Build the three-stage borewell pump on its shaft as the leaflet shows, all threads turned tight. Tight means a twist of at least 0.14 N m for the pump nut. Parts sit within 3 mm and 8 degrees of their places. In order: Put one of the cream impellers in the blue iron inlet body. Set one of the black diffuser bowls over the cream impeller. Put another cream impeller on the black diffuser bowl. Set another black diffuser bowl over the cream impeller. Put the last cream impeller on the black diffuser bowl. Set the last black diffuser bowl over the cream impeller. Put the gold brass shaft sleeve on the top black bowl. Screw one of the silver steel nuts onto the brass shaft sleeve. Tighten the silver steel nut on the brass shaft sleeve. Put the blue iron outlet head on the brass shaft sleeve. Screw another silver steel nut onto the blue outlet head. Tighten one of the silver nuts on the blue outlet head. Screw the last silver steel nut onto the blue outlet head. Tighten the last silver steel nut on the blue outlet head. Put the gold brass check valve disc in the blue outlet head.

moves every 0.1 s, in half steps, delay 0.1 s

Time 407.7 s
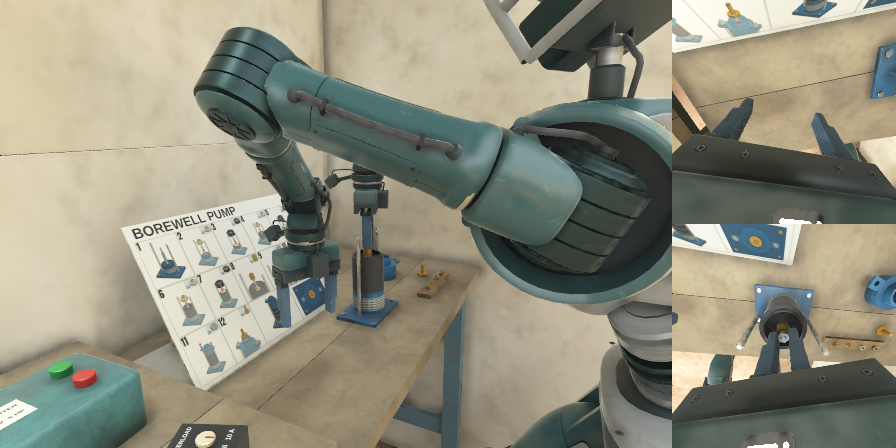C513 R517567472500600499520501598013e581519508 L487584418500600500582500558081e480492353

R500500502500508500500
R500500502500546500500
R500500502502586502500
R500500502502608502500
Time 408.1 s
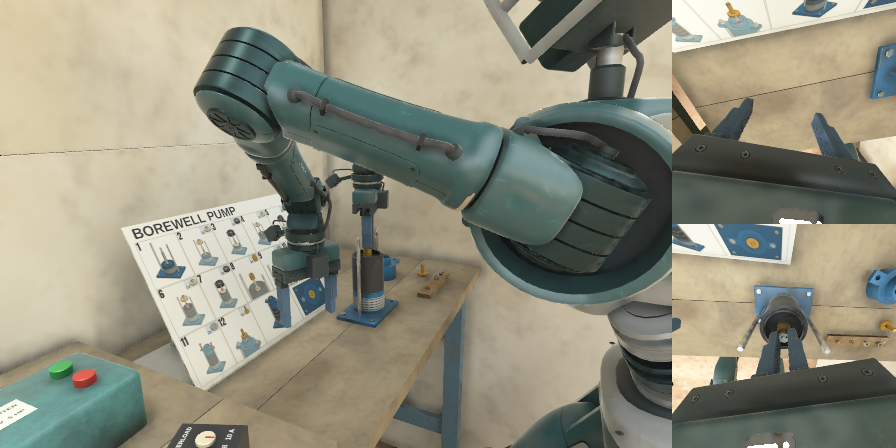C513 R517567472500600499532501595012e581519508 L487584418500600500582500558081e480492353

R500500502500612502500
R500500502500612502500e502490500
R500500502502612502500
R500500502501612504500
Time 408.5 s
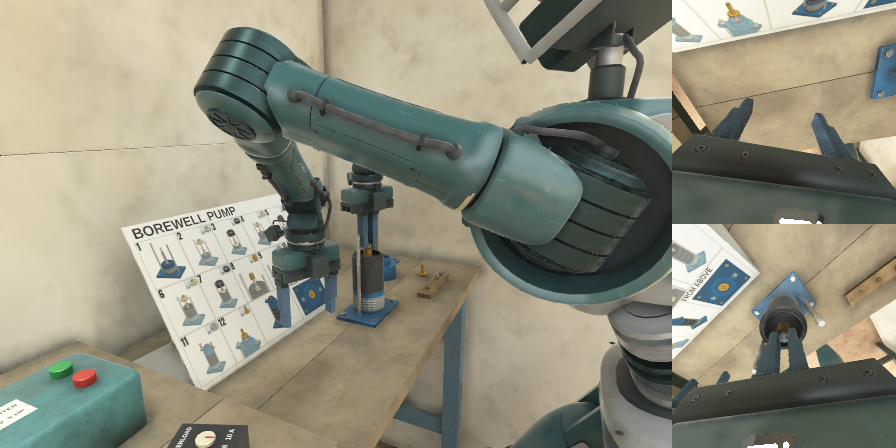C513 R517567472501600500590500544012e581518508 L487584418500600500582500558081e480492353

R500500502501612504500
R500500502499612504500
R500500502500612502500
R500500502500610502500
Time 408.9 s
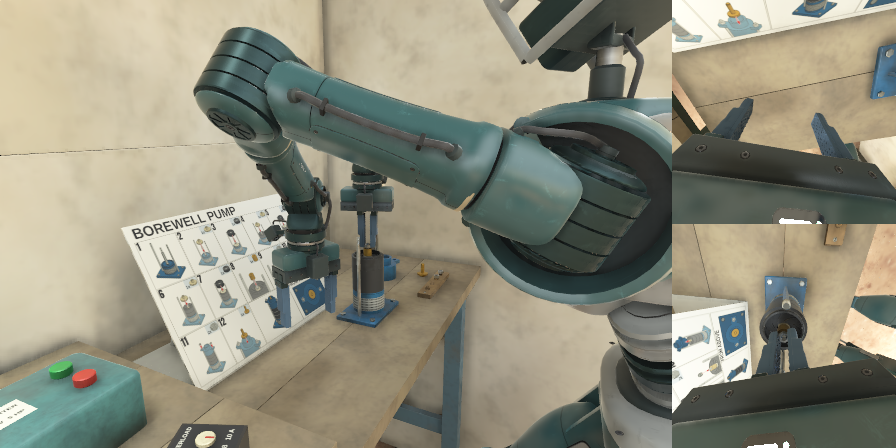C513 R517567472501600500594499466012e581518508 L487584418500600500582500558081e480492353

R500500502502610502500
R500500502501612504500
R500500502501612504500e502492500
R500500502502610502500
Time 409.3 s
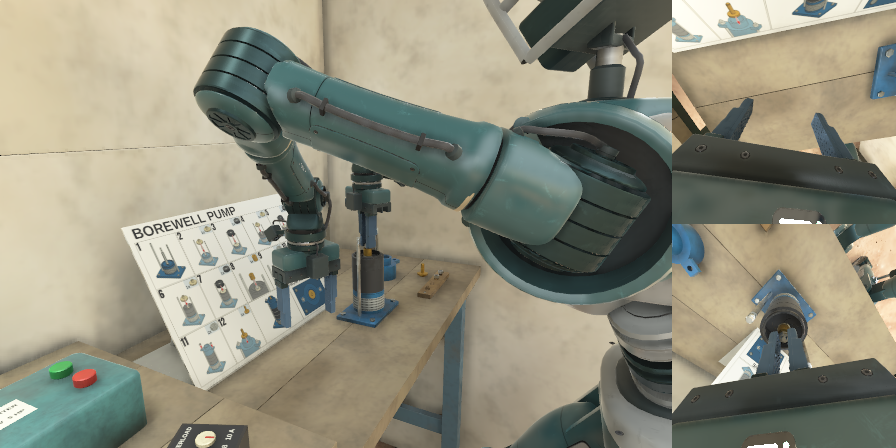C513 R517567472501600499540499408012e581518508 L487584418500600500582500558081e480492353

R500500502502612502500
R500500502502612502500
R500500502502612502500
R500500502502610502500
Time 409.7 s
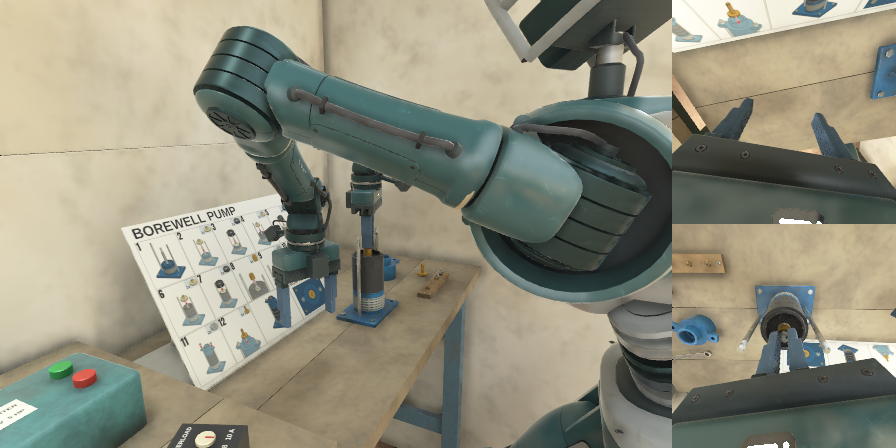C513 R517567472501600499453500412012e581517508 L487584418500600500582500558081e480492353

R500500502501610504500e504490501
R500500502501610504500
R500500502502612502500
R500500502500612502500
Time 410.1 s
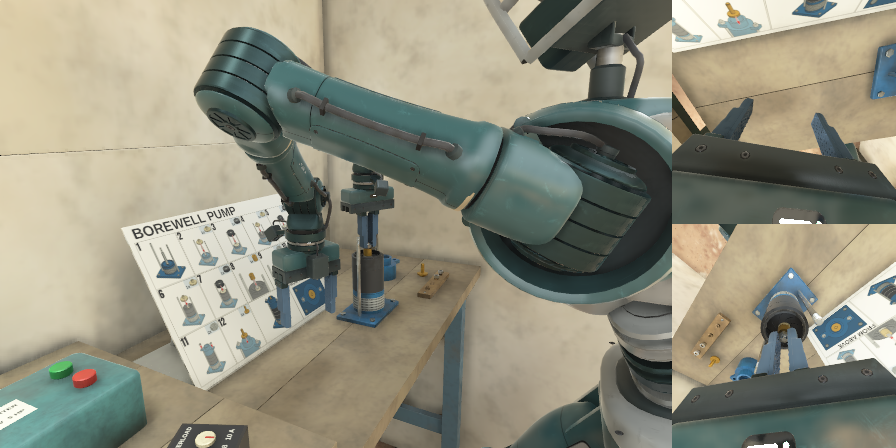C513 R517567472500600500407500463012e581516508 L487584418500600500582500558081e480492353

R500500502500612502500
R500500502500610502500
R500500502502604502500
R500500502502566502500
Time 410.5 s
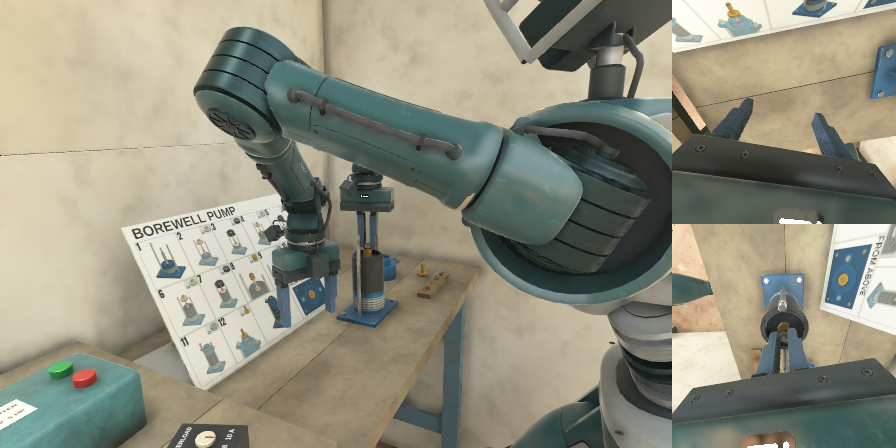C513 R517567472501600499409501542012e581516508 L487584418500600500582500558081e480492353

R500500502502526502500
hold
hold
R500500502500500502510
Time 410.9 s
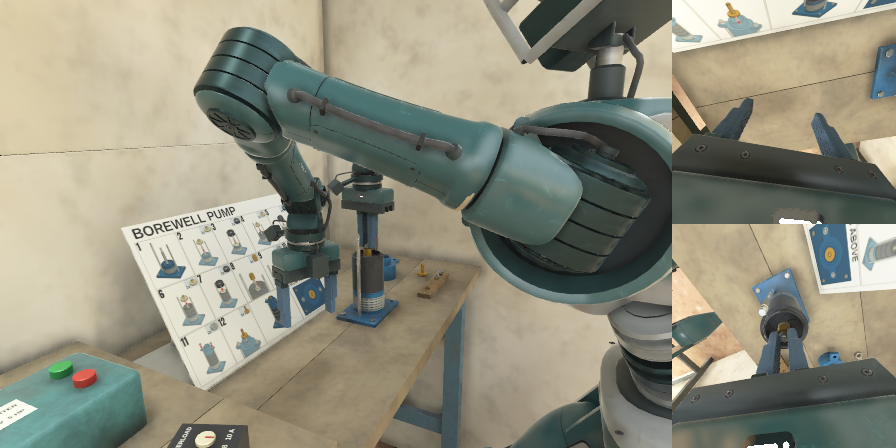C513 R517567472501600500426501567012e581516508 L487584418500600500582500558081e480492353

R500500502500500502507
R500500502502498500500
hold
R500500498500492500500
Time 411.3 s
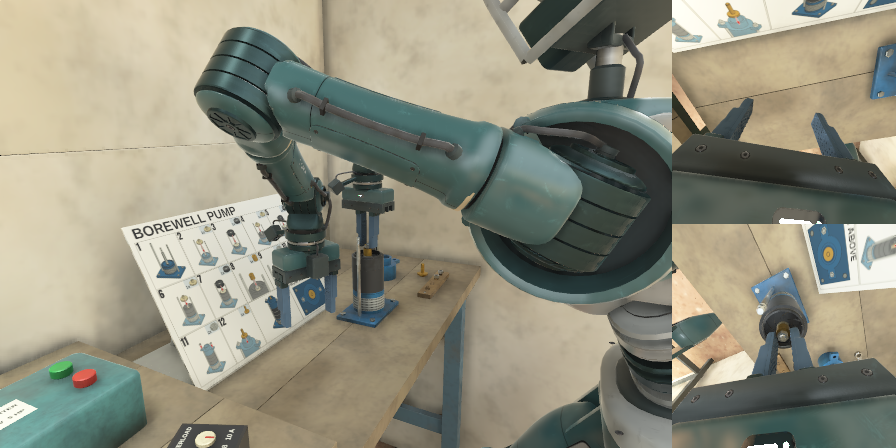C513 R517567472500600500426500567019e581516508 L487584418500600500582500558081e480492353

R500500500500456500500
R500500500500414498500e500498500
R500500500500392498500
R500500500500390498500
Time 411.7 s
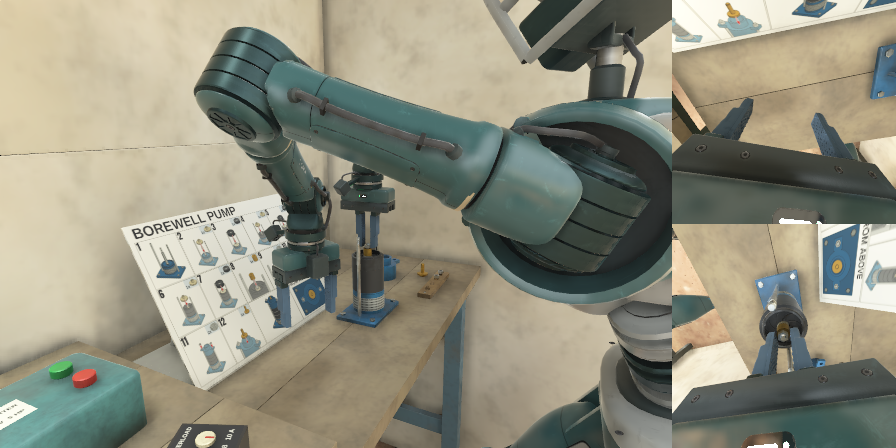C513 R517567472500600500409500541019e581516508 L487584418500600500582500558081e480492353

R500502500500390498500
R500500500500388498500
R500500500500388498500
R500500500500388498500
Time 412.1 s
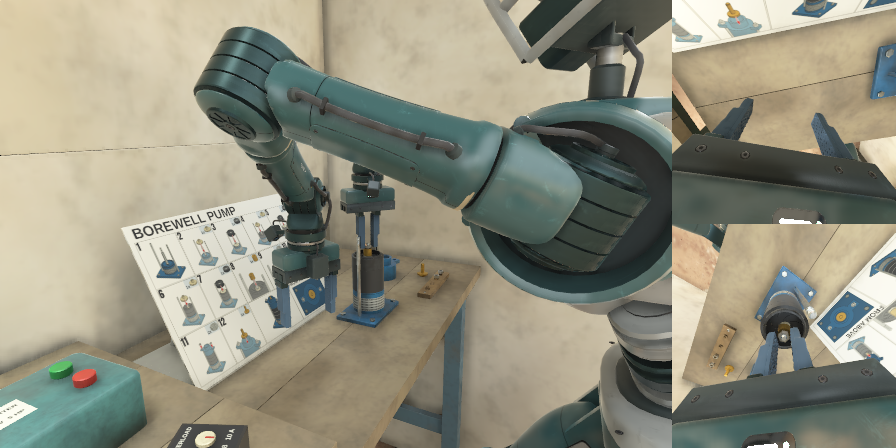C513 R517567472500600500412500453019e581517508 L487584418500600500582500558081e480492353

R500500500500390498500e500498500
R500500500500390498500
R500500500500388498500
R500500500500388498500
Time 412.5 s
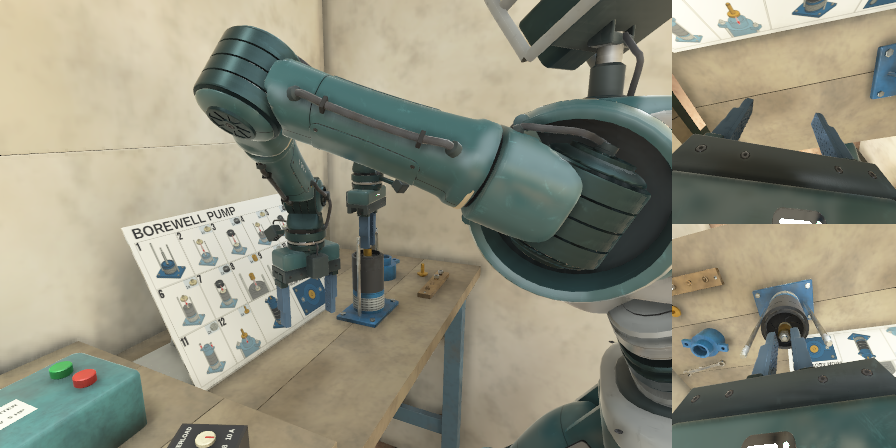C513 R517567472500600500472500404019e581518508 L487584418500600500582500558081e480492353

R500500500500390498500
R500500500500390498500
R500500500500388498500
R500500500500388498500e502494500
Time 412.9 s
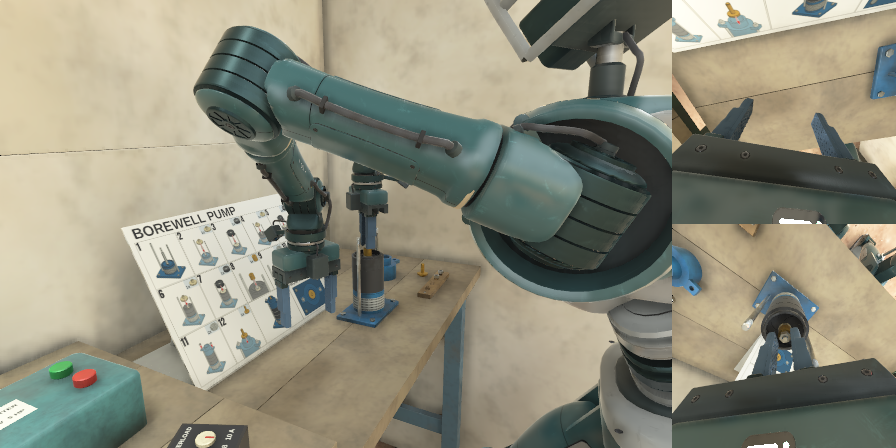C513 R517568472500600500541500409019e581518508 L487584418500600500582500558081e480492353

R500500500500390498500
R500498500500390498500
R500498500500388498500
R500500500500388498500
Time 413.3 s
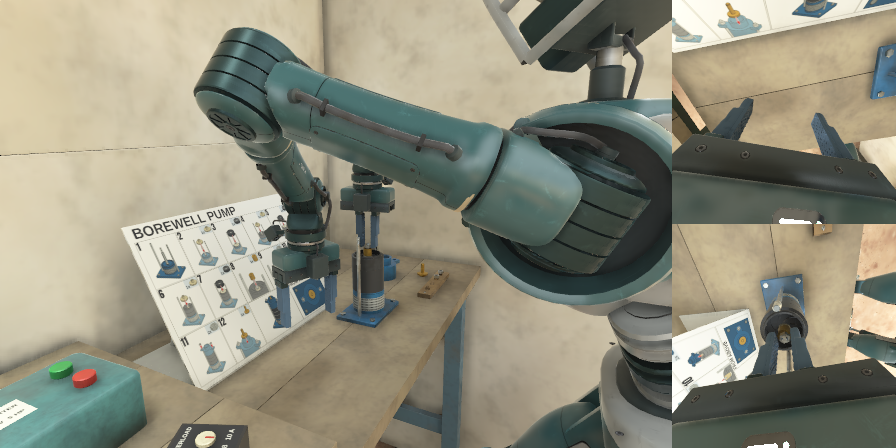C513 R517567472500600500594500466019e581518508 L487584418500600500582500558081e480492353

R500502500500388498500
R500502500500390498500
R500500500500390498500
R500500500500388498500
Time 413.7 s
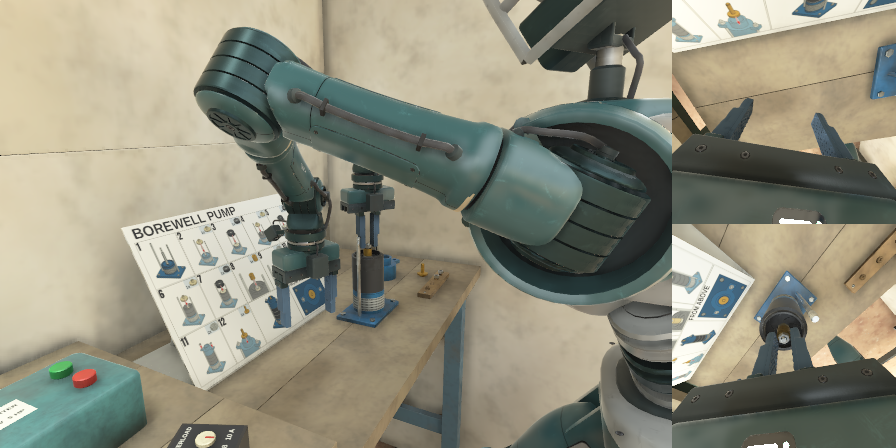C513 R517568472500600500589500545019e581519508 L487584418500600500582500558081e480492353

R500500500500388498500e500498500
R500500500500396498500
R500500500500434498500
hold
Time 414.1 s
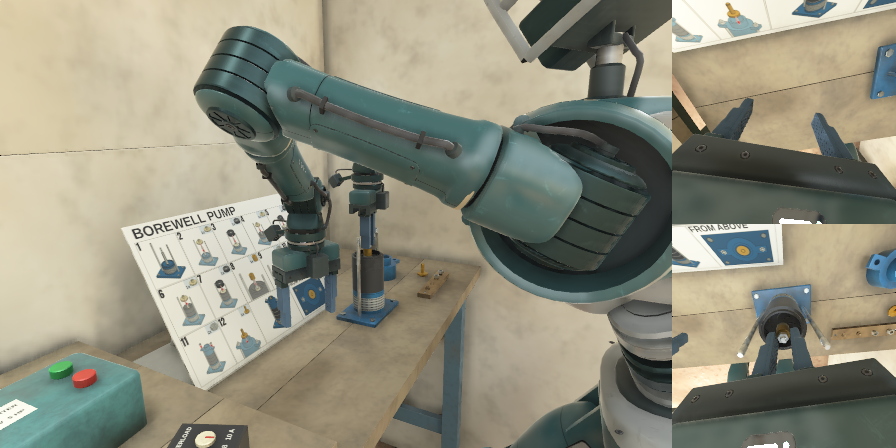C513 R517568472500600499525500597019e581519508 L487584418500600500582500558081e480492353

R500500500500496500500
R500498500502500500481
hold
R500500500
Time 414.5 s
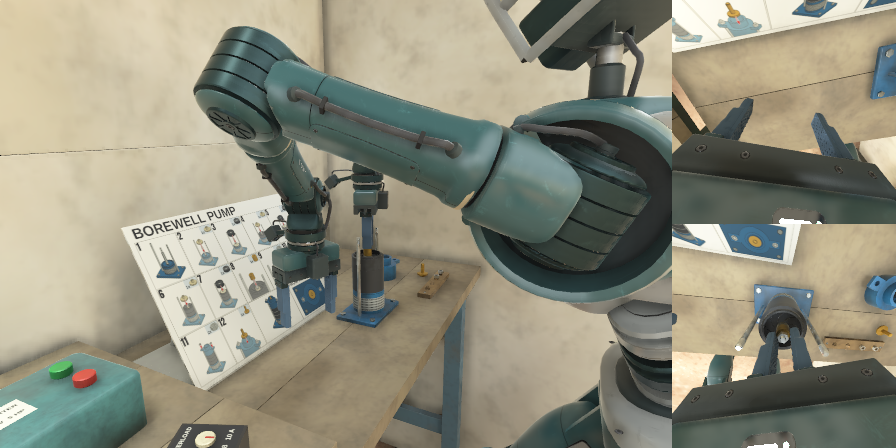C513 R517568472500600500520500598013e581519508 L487584418500600500582500558081e480492353

hold
R500500502500508500500
R500500502500544502500
R500500502500586502500
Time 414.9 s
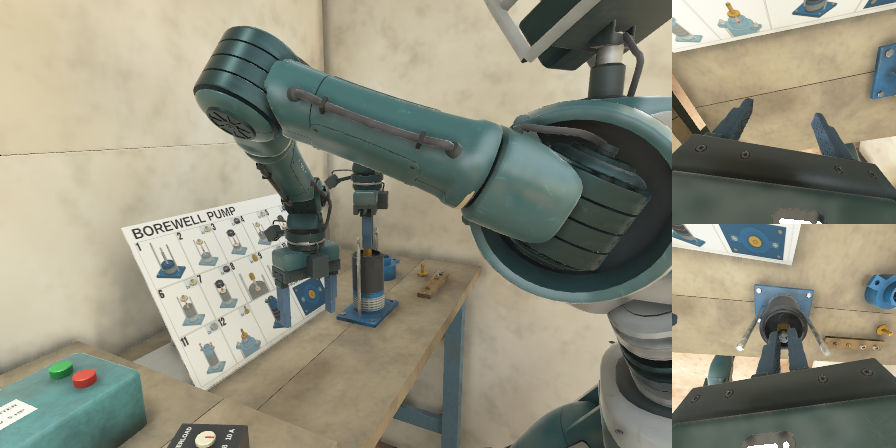C513 R517568472500600500525500597012e581519508 L487584418500600500582500558081e480492353

R500500502500608502500
R500500502500612502500e502492500
R500500502500612502500
R500500502501612504500
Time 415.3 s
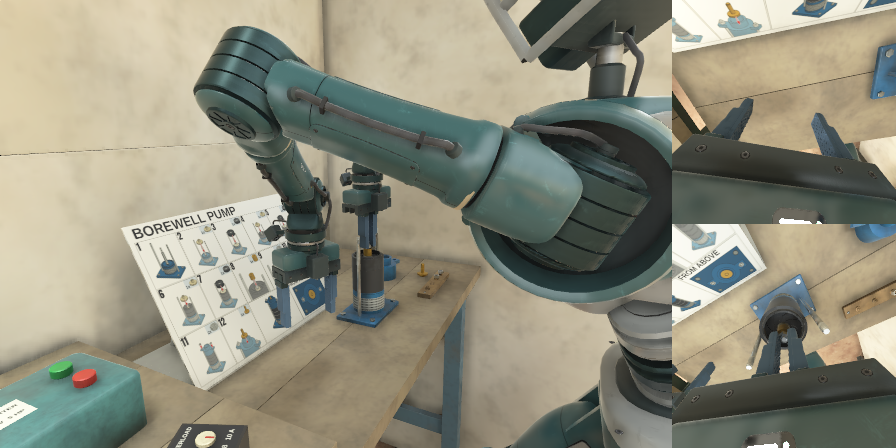C513 R517568472501600500579500561012e581519508 L487584418500600500582500558081e480492353

R500500502501612504500
R500500502501612504500
R500500502500612502500
R500500502500612502500
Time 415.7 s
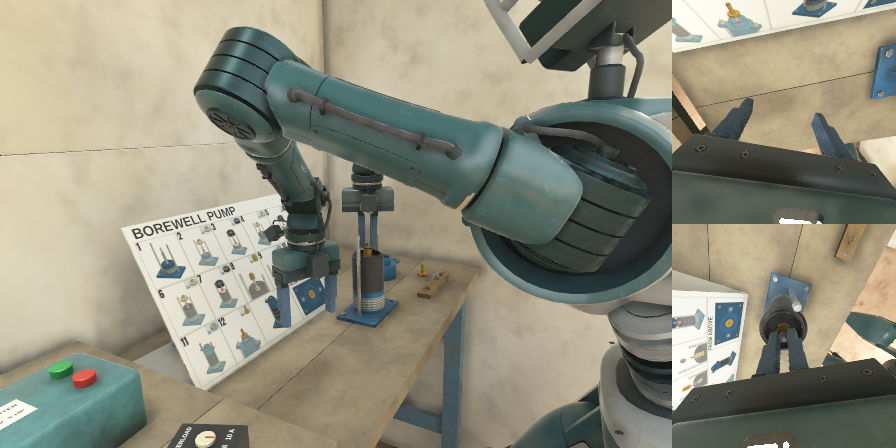C513 R517568472500600500597500476012e581519508 L487584418500600500582500558081e480492353

R500500502499614504500e502494500
R500500502501614504500
R500500502501612504500
R500500502502612502500
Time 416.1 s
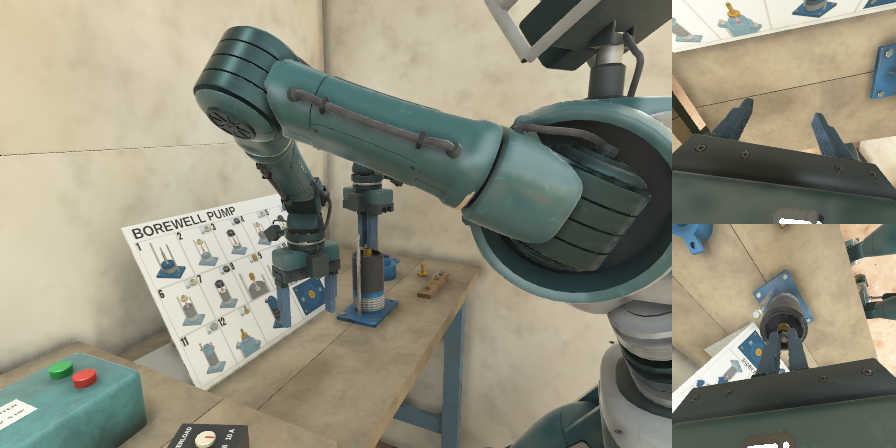C513 R517568472500600499558499419012e581518508 L487584418500600500582500558081e480492353

R500500502500612502500
R500500502500612502500e502492500
R500500502502612502500
R500500502502612502500
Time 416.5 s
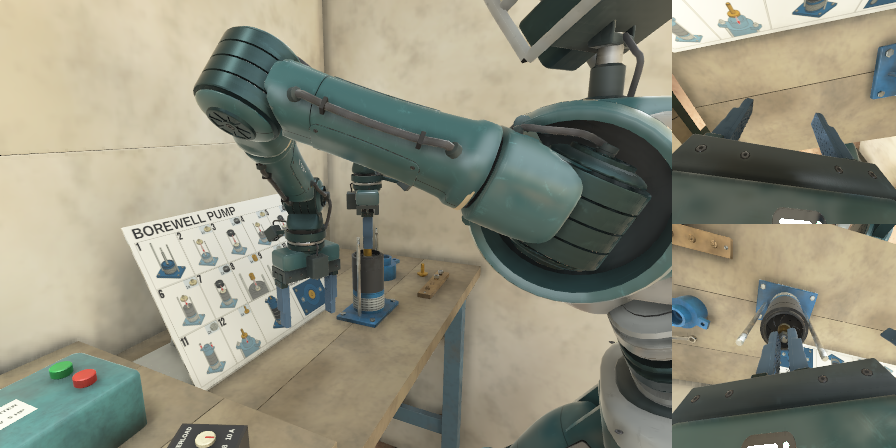C513 R517568472501600499482499402012e581518508 L487584418500600500582500558081e480492353

R500500502501612504500
R500500502501612504500
R500500502502612502500
R500500502500612502500
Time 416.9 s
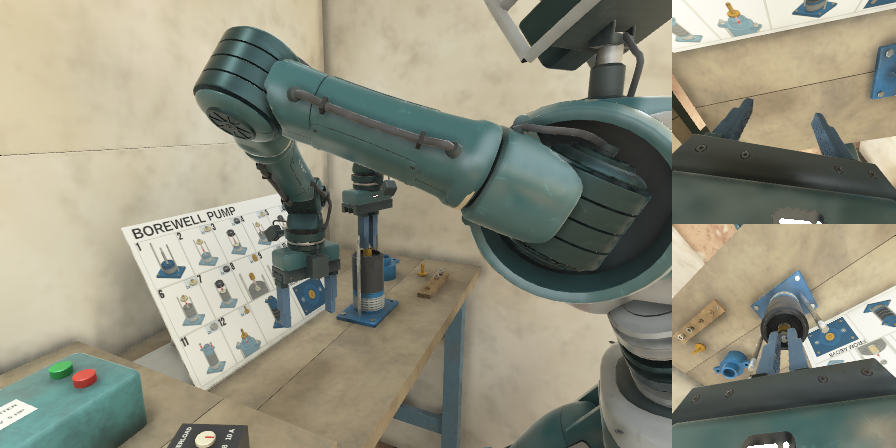C513 R517568472500600500411500454012e581517508 L487584418500600500582500558081e480492353

R500500502500612502500e502492500
R500500502499612504500
R500500502501612504500
R500500502502604502500
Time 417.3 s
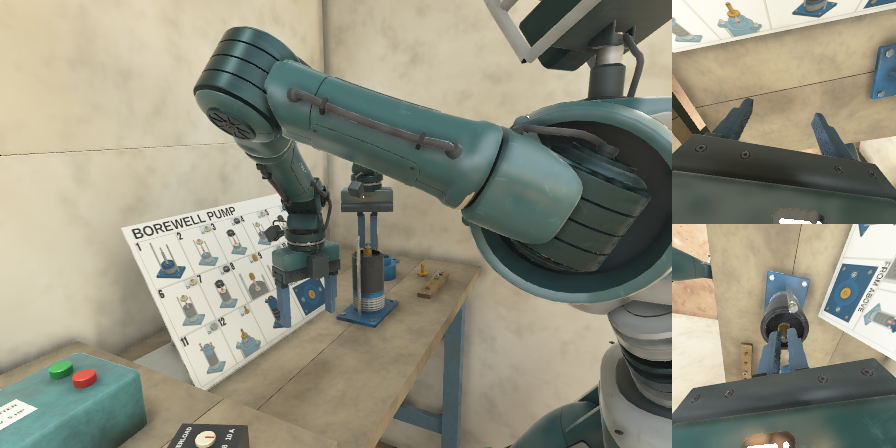C513 R517568472501600499403501523012e581516508 L487584418500600500582500558081e480492353

R500500502502566502500
hold
hold
R500500502500500500500
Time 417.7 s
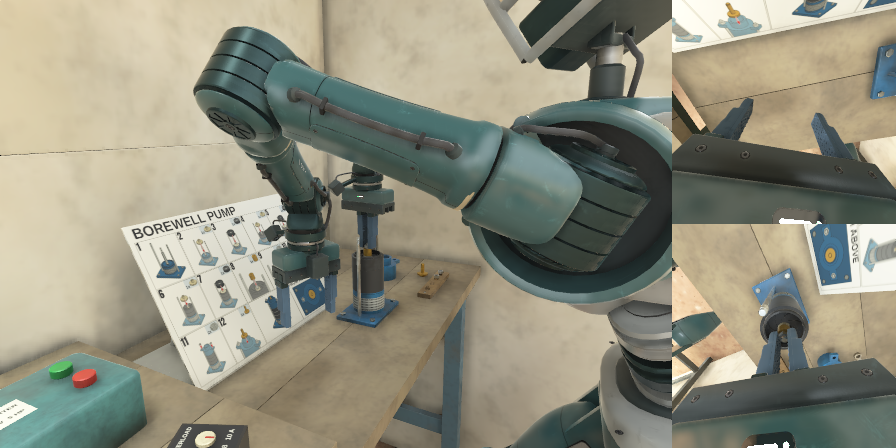C513 R517568472500600500425501566012e581516508 L487584418500600500582500558081e480492353

hold
hold
R500500502502500500510
R500500502502500500507
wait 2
